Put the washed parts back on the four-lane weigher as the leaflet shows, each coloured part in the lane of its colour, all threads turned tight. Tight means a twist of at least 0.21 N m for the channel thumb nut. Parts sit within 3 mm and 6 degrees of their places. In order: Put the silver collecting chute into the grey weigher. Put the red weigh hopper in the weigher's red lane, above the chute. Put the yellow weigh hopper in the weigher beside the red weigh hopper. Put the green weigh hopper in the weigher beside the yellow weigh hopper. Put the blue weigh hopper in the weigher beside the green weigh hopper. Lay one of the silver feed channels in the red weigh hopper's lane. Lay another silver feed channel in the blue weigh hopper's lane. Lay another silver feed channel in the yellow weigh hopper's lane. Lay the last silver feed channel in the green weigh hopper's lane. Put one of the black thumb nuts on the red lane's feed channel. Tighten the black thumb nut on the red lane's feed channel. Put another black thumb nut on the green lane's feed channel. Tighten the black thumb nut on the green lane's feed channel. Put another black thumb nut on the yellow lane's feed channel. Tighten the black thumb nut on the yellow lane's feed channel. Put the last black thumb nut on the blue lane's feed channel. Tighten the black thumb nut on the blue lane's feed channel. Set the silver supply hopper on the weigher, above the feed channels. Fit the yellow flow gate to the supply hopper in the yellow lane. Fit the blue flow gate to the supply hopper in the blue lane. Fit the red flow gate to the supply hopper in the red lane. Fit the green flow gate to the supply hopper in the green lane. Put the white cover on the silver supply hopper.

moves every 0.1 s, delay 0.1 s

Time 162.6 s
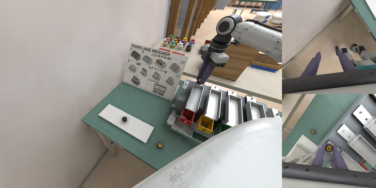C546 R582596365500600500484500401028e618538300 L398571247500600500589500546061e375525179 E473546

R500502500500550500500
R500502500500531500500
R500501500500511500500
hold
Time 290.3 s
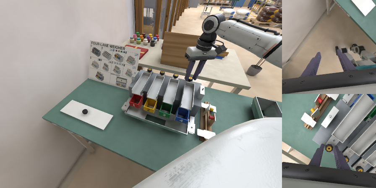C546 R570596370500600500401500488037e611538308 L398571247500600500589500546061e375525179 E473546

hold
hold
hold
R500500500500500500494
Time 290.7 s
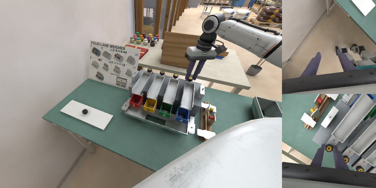C546 R570596370500600500401500488031e611538308 L398571247500600500589500546061e375525179 E473546

hold
R500500501500500500494
hold
R500500501501503500500
R500501501501521500500e502497499
R500501501500541500500
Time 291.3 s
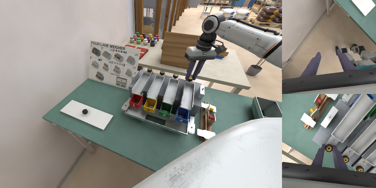C546 R570596370499600500400499494028e611538308 L398571247500600500589500546061e375525179 E473546

R500501501500551500500
R500501501500552500500
R500501501500552500500
R501501501500552500500
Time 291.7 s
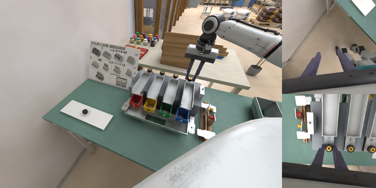C546 R570596370500600500423500563028e611538308 L398571247500600500589500546061e375525179 E473546

R501501501500552500500e501497499 Le500501500
R501501501500553500500
R501501501500553500500
R501501500500552500500
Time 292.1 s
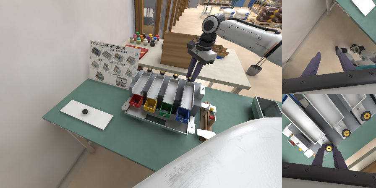C546 R570596370500600500490500600028e611537308 L398570247500600500589500546061e375525179 E473546

R501501500500552500500
R501501500500553500500
R501501500500552500500
R501501500500552500500
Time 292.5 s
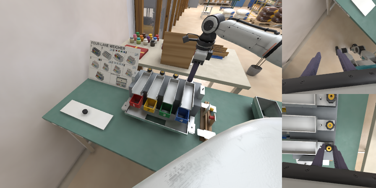C546 R570596370500600500564500577028e611538308 L398570247500600500589500546061e375525179 E473546

R501501500500552500500e500498501
R501501500500552500500
R501501500500552500500
R501501500500552500500
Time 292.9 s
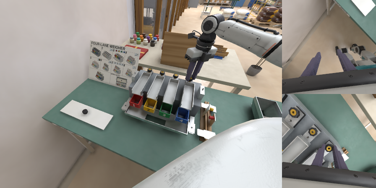C546 R570597370500600500600500510028e611538308 L398571247500600500589500546061e375525179 E473546

R500501500500552500500
R500501500500553500500
R500501500500552500500e501498500
R500501500500552500500
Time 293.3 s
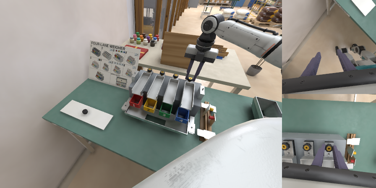C546 R570597370500600500577499436028e611538308 L398571247500600500589500546061e375525179 E473546

R500501500500552500500
R500501500500552500500
R500501500500552500500
R500501500500552500500
